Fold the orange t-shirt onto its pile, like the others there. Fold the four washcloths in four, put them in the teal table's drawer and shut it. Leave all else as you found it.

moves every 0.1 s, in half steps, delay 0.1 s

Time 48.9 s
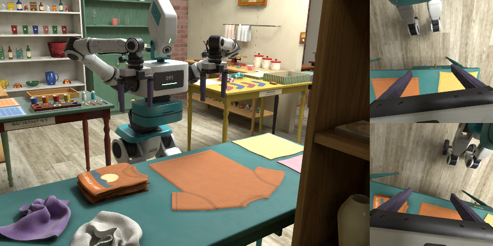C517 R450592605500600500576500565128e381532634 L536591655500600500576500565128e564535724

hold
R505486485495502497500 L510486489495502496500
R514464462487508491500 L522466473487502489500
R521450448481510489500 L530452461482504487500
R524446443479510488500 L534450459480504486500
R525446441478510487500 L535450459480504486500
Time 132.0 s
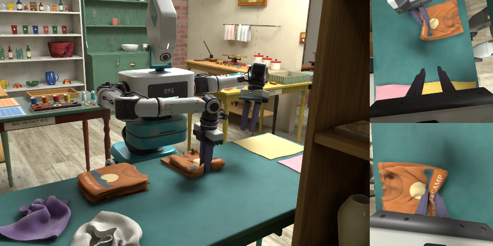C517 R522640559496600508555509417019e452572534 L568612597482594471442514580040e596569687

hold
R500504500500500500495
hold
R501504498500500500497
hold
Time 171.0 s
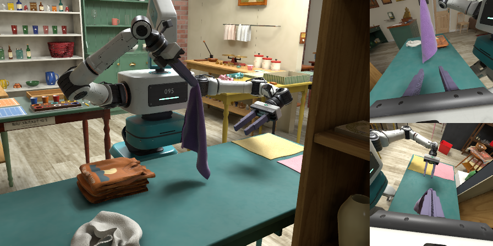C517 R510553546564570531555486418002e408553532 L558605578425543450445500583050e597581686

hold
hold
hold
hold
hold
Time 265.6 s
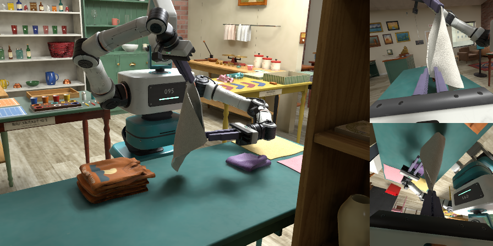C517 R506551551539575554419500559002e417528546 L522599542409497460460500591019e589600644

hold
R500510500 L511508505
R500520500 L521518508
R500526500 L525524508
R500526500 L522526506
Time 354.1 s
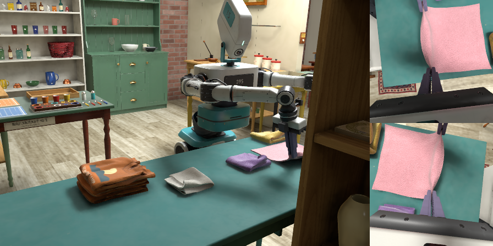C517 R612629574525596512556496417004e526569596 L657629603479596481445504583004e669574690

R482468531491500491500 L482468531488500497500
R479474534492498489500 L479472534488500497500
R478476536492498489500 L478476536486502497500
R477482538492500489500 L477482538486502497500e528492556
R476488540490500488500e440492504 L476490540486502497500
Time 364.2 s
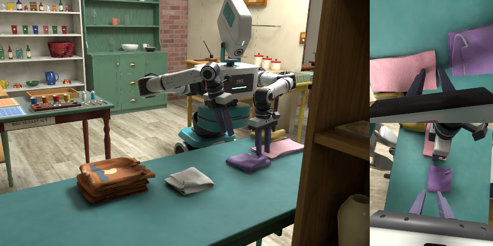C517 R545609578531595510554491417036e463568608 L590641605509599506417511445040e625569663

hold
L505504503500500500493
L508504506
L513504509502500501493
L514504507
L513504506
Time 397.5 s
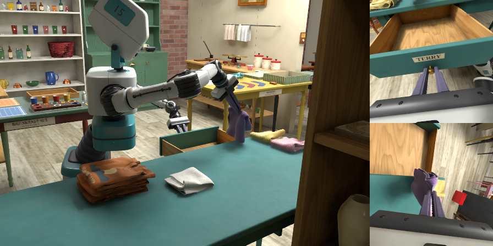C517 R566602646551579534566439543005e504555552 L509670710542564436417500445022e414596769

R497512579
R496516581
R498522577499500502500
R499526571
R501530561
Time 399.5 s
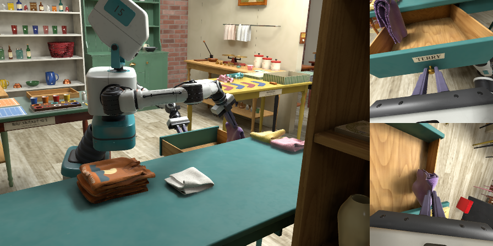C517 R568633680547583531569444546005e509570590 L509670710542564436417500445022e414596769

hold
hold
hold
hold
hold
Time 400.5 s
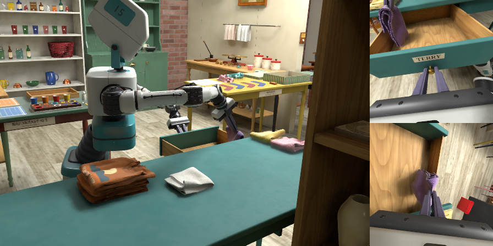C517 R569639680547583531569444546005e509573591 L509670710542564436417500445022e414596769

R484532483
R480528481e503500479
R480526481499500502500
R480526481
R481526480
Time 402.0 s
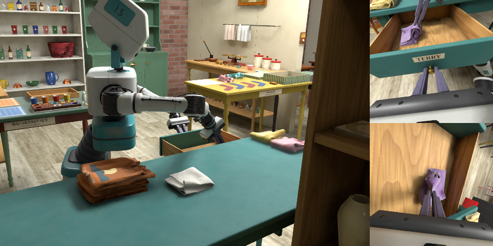C517 R554660665546583531569444546005e510579574 L509670710542564436417500445022e414597769

hold
R500500500
hold
R498504499501500498500
R493510496503500495500
R489516495504500493500
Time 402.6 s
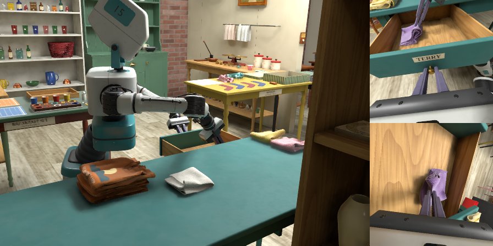C517 R554661665547582532568443546005e510580574 L509670710542564436417500445022e414596769

R489518495504500493500
R487518494504500493500
R487516494505500494500
R489516495506500492500
R489516495506500492500
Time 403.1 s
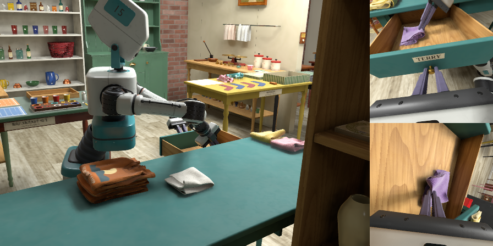C517 R550665663553577535564437543005e510584570 L509670710542564436417500445022e414596769

R491512496504500493500
R496508498
hold
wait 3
R500500500500500500529
R500498500
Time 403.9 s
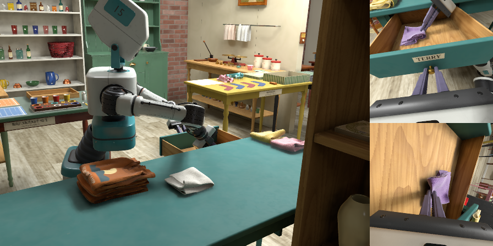C517 R549667662556574537562433541005e509588568 L509670710542564436417500445022e414597769

R498496499e502488501
R496494498e501490498
R493492496e500492491
R490490493
R483484489
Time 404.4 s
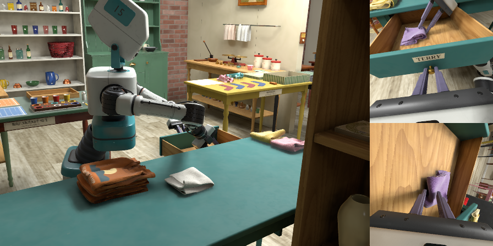C517 R548666661556574537562433541034e509586568 L509670710542564436417500445022e414596769

R477478484
R473470482498500504500
R474458485496500507500
R476440490496500509500
R479426492494500508500
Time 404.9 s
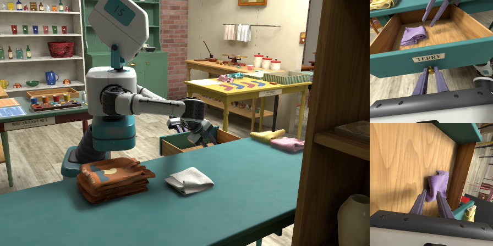C517 R541657657553577536564436542034e509581563 L509670710542564436417500445022e414596769

R485418495494500508500e496432498
R491418500496500509500 Le504492502
R496446503497500505500
hold
R500502500
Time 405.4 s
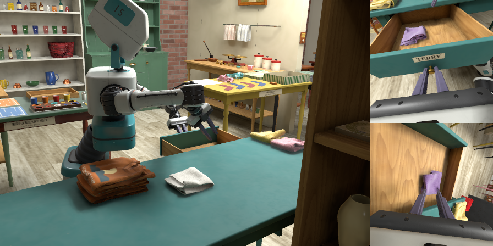C517 R538639657549581533567441545034e508566561 L509670710542564436417500445022e414596769

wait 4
R502502501
hold
hold
hold
R527464491503500495512
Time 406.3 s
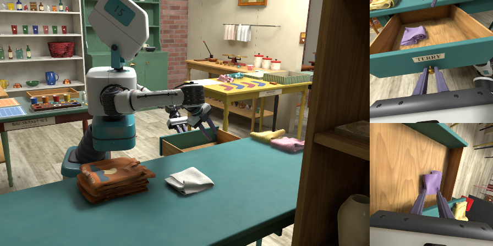C517 R538639657549581533567441545034e508567562 L509670710542564436417500445022e414596769

R554430480505500489500
R569438467507500490500
R573470460506500492500
R578486454506500492500
R582490447506502492500
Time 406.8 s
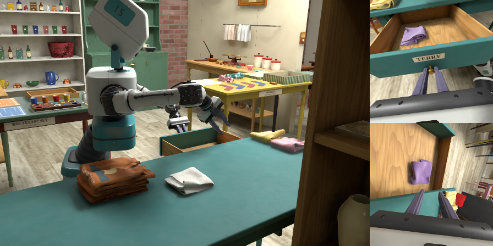C517 R554628650555575537563434542046e506564553 L509670710542564436417500445022e414596769

R584492438505502494500
R586494438505500494500
R588496438506500492500e486508469
R587496440504502491500
R587496445504502491500
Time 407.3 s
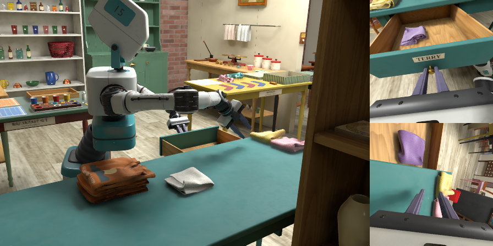C517 R578626634560569540558428538046e502567542 L509670710542564436417500445022e414595769

R588502452506502492500
R590510457504502491500
R592518463505502489500
R593528470505504489500
R587532473503504488500
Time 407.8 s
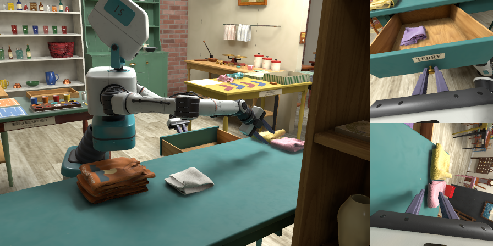C517 R603629622566562543553422533046e503573543 L509670710542564436417500445022e414595769

R554520486
R518508495
R502500501
hold
R501502503
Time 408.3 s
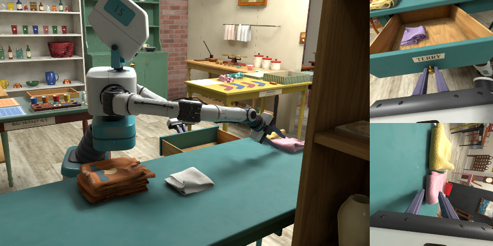C517 R612632619569559542550419531046e506578548 L509670710542564436417500445022e414595769

R503508504
R506514505
R512512508
R517508511
R515504510
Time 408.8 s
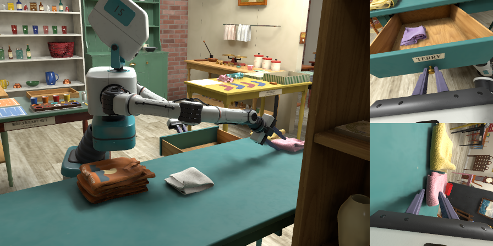C517 R614634621569559542550419531046e506580550 L509670710542564436417500445022e414595769

R512502508
hold
hold
hold
R499506497500500500485
R495510496
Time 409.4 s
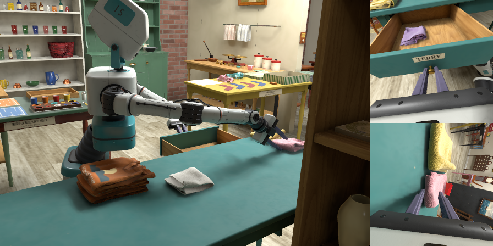C517 R616635622569559542550419531046e507581554 L509670710542564436417500445022e414595769

R495512496
hold
R500502500500500500500
hold
hold
hold
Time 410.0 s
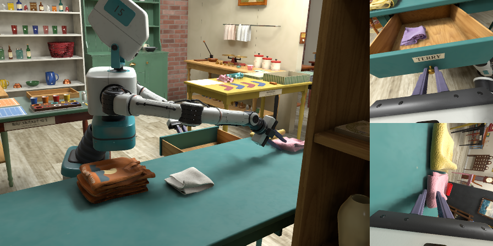C517 R616636621569559542550419531031e507582553 L509670710542564436417500445022e414595769

R501504503500500500490
R501506503
R502508501
hold
hold
hold
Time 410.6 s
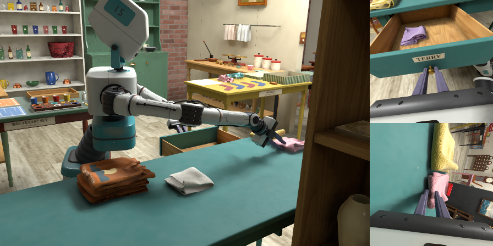C517 R616637622569559542550419531021e507582554 L509670710542564436417500445022e414595769

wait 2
R503504504500500500493
R506506505
R505506503500500500493
hold
R502502501500500500494
hold
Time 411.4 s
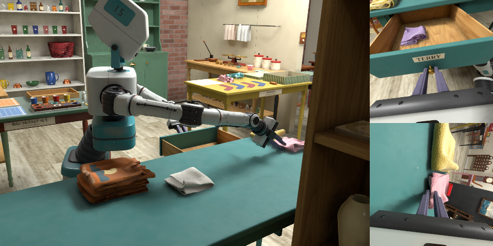C517 R617638622569559543550419531014e507583555 L509670710542564436417500445022e414595769

R502500501500500500497
hold
hold
hold
R503468499501500503497
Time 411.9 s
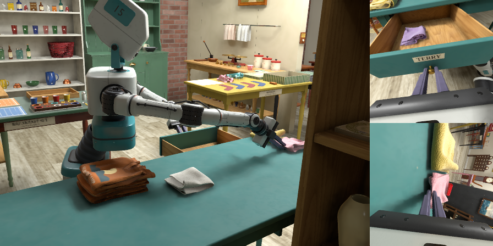C517 R617638622569559543550419531007e508583555 L509670710542564436417500445022e414595769

R505434498501498507500
R501418498500498509500
R496422498499498506500
R488422492498498504500
R479424488497500505500e488452479
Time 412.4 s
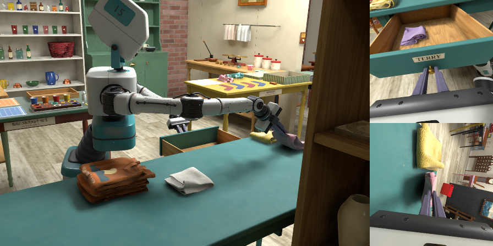C517 R617620622565562543553422532006e508576555 L509670710542564436417500445022e414595769

R468432484497500505500e487452471
R458444486496500507500e483456467
R440454486494500508500
R426458493494498508500
R425470503494498508500
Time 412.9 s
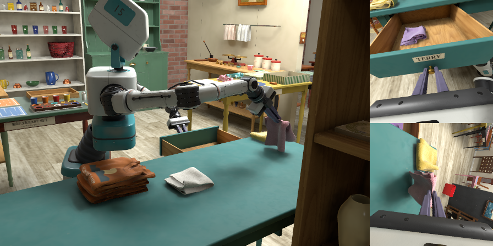C517 R604604618562567541557426535006e504564546 L509670710542564436417499445022e414595769

R430484515494498508500
R437494529
R443498539498498504500
R445502549496498503500
R441502556496498503500
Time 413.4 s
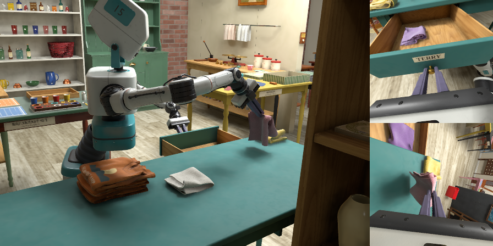C517 R587600624558571539560430538006e499558540 L509670710542564436417499445022e414595769

R440502560497500505500e501474521
R439500561
R441500562496498503500
R442502563496498503500
R447500563
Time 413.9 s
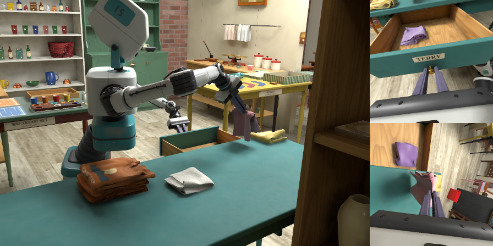C517 R570601640557573537561432541006e500552546 L509670710542564436417499445022e414596769

R451500563
R459502567499498502500
R463504571
R468504575e509484563
R473506578e508486571
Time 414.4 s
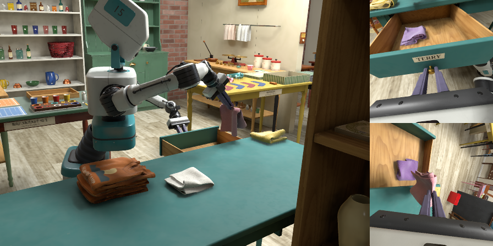C517 R558601658555574537562433542006e503548558 L509670710542564436417499445022e414596769

R477508580
R481510580
R484508579
R485510577
R487512576
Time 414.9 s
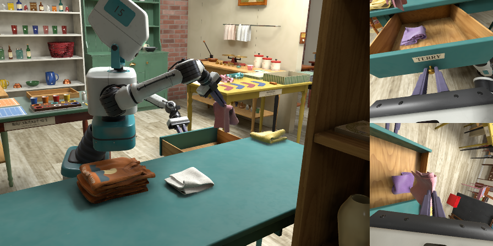C517 R552603679555575537562433542006e504547578 L509670710542564436417499445022e414596769

R490516575
R494526575
R499536575
R503546566
R508552553
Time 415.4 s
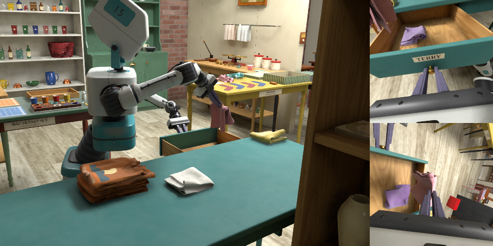C517 R549610700555575537562434542006e502552599 L509670710542564436417499445022e414596769

R510560534499500502500
R514570518498500504500
R511578510
R508578506498500504500
R503550504
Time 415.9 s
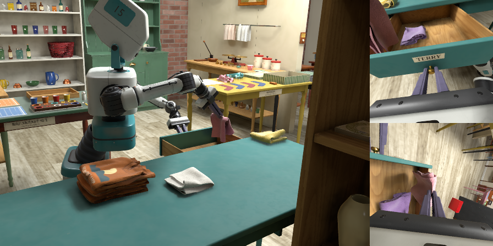C517 R552629707554576536563435542006e501563610 L509670710542564436417499445022e414596769

R500518500
hold
hold
hold
hold
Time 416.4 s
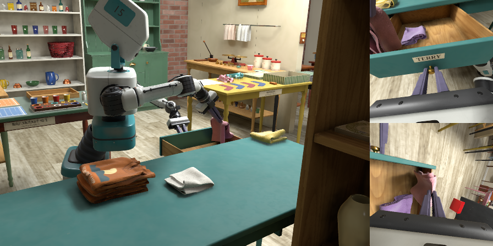C517 R552633707553577536564436543006e501567611 L509670710542564436417499445022e414596769

hold
hold
hold
hold
hold
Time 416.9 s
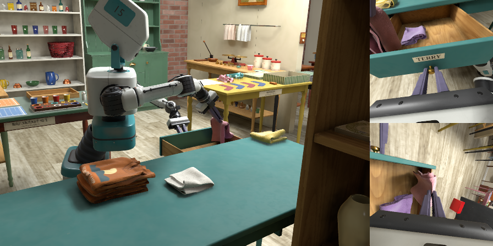C517 R552633707553577536564436543006e501567611 L509670710542564436417499445022e414596769

hold
hold
hold
hold
hold
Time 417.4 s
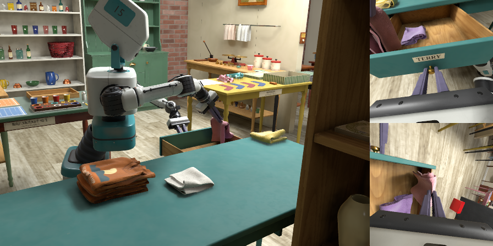C517 R552633707553577536564436543006e501567611 L509670710542564436417499445022e414596769

hold
hold
R499516502
R497532501
R489536495
R479528488
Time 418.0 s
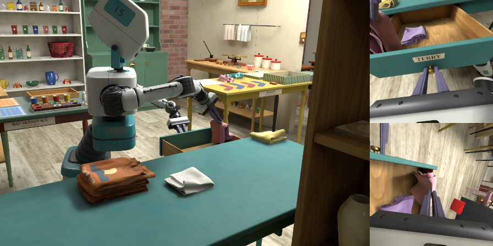C517 R552637707553577536564436543006e501569611 L509670710542564436417499445022e414596769

R470524483e505488485
R469520482e505488485
R469516481
R468516480
R467516482
